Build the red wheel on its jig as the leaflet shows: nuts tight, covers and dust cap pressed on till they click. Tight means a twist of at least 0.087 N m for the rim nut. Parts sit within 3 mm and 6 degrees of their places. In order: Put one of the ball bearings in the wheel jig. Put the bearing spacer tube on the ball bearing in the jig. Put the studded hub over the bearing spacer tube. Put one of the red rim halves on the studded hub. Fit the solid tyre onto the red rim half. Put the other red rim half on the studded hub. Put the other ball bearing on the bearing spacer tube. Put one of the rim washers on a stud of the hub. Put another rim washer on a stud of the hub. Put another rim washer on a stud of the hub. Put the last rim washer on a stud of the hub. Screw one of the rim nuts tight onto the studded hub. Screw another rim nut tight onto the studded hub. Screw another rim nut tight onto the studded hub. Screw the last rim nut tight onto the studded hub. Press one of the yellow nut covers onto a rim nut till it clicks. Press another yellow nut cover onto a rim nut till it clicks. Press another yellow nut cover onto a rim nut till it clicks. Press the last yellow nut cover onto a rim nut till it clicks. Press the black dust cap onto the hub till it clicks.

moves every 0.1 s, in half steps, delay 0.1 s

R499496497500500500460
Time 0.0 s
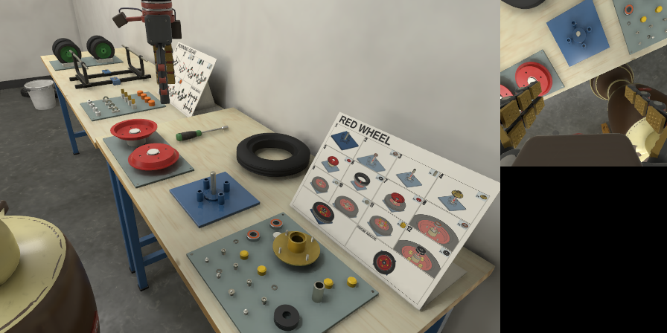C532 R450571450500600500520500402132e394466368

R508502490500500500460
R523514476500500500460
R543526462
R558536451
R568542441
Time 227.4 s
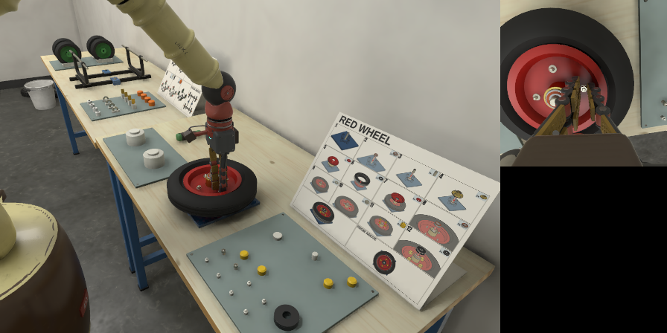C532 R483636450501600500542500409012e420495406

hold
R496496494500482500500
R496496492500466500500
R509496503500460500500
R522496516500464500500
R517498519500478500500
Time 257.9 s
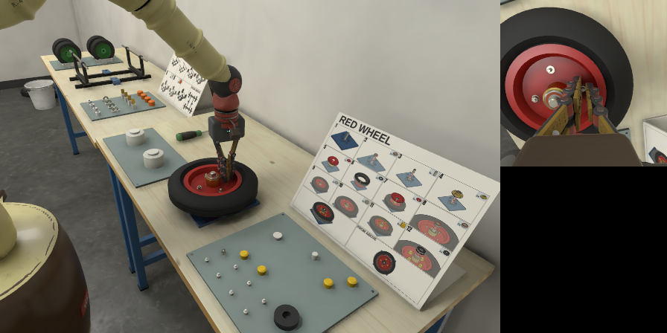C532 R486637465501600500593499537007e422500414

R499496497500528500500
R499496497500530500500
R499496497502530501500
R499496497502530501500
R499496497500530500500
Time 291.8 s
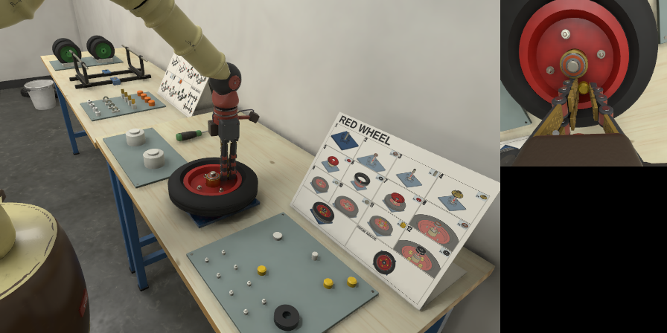C532 R485635466500600500465500594019e422500414

hold
hold
hold
R497504497
R497500497
R497498497
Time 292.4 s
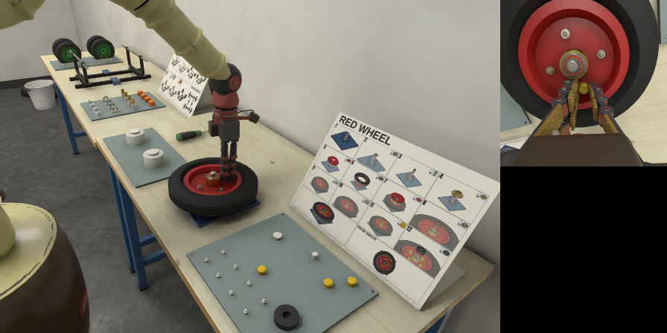C532 R485636466500600500465500594019e422500415

R497496497
hold
hold
R499496497500500500515
R499496497500500500505
hold
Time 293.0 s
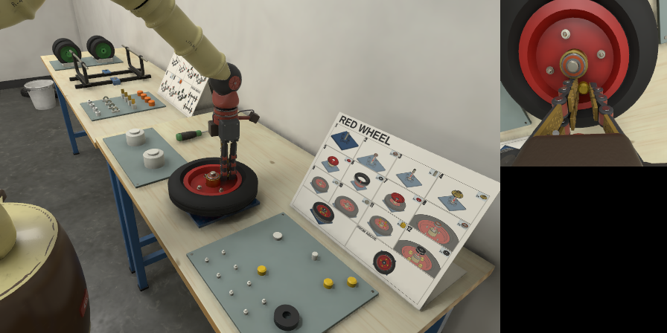C532 R485636466500600500465500594019e422500414

hold
hold
hold
hold
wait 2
R499496497501500498487
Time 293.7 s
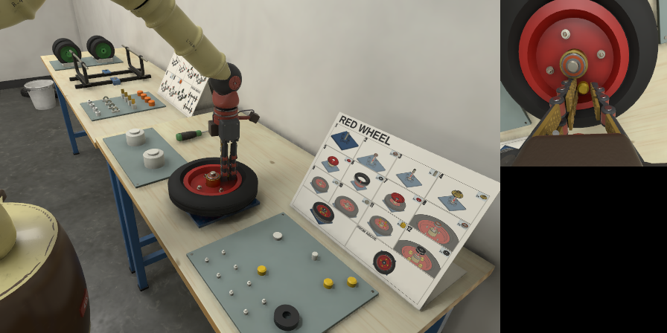C532 R485636466500600500465500594023e422500414

hold
hold
hold
hold
hold
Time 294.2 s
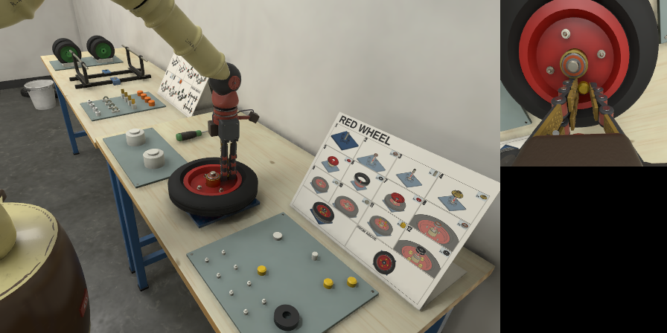C532 R485635466501600500465500594019e422500414

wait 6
R497496497
hold
hold
hold
R497490497
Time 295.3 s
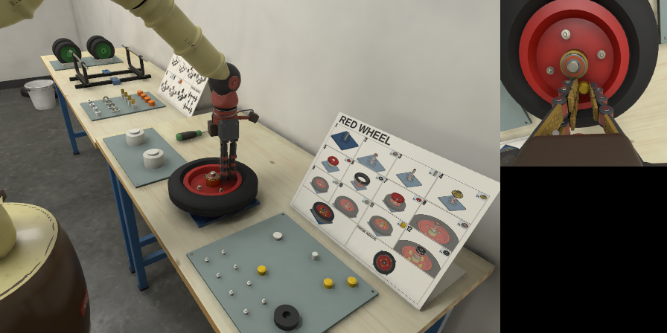C532 R485635465501600500465500594019e422499414

R497482497502498501500
R498476499
R499478497
R499486497
hold
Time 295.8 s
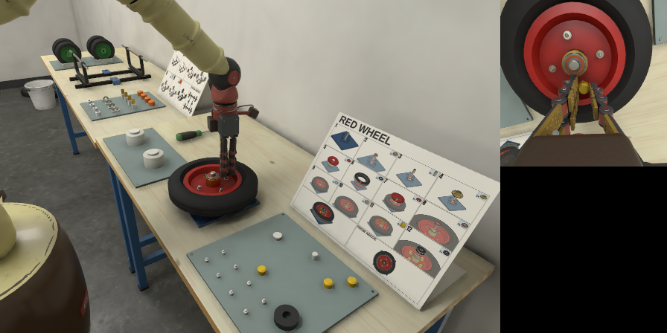C532 R485632465500600501464499593019e420498413

hold
R500500500
R500504500
R499512497
R499518497
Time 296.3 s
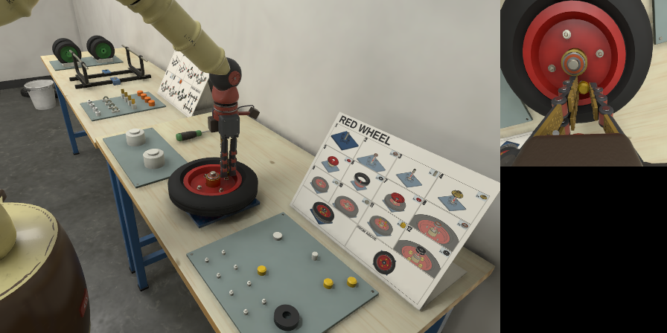C532 R485633466500600501464499593019e421498413

R499516497
R499510497
R499508497
R499514497
Re516510514
